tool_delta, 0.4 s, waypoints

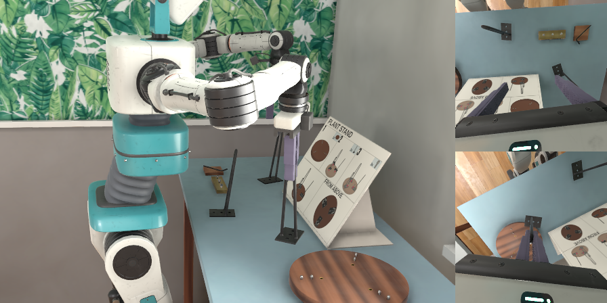R 164 410 1184, 5 99 12, 40 -13 91, 8. L 173 393 1671, 0 100 0, -26 0 97, 128. Base. Camera 666, 1 29 96, 100 -3 0

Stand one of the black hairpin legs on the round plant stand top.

R470459488500493551492 L500500500 B500500500
